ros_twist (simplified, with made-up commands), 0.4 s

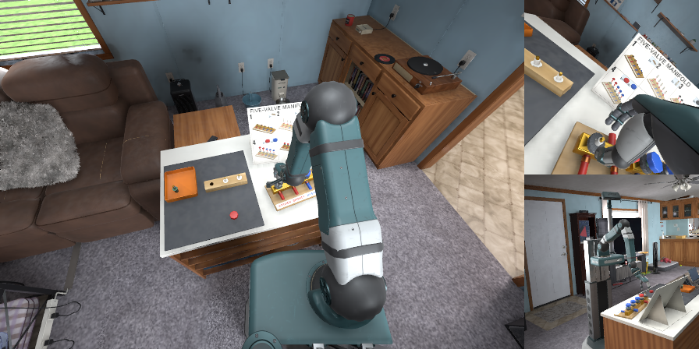R 527 98 927, 0 4 -100, 99 11 0, 41, tips 15 19 124, 24 75 126, 6 76 126. Base. Head 0 56. Camera 11 173 1744, 56 0 -83, 0 -100 0

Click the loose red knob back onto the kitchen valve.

twist: {linear: {x: -0.089, y: 0.139, z: 0.017}, angular: {x: -0.08, y: -0.03, z: 0.45}}
gripper: {position: 0.042}
thumb: {thumb_x: 0.000, thumb_y: 0.000, thumb_z: 0.000}
index: {index_x: 0.000, index_y: 0.000, index_z: 0.000}
middle: {middle_x: 0.000, middle_y: 0.000, middle_z: 0.000}
cmd_vel: {linear: {x: 0.000, y: 0.000}, angular: {z: 0.000}}
head: {pan: 0.00, tilt: 0.00}
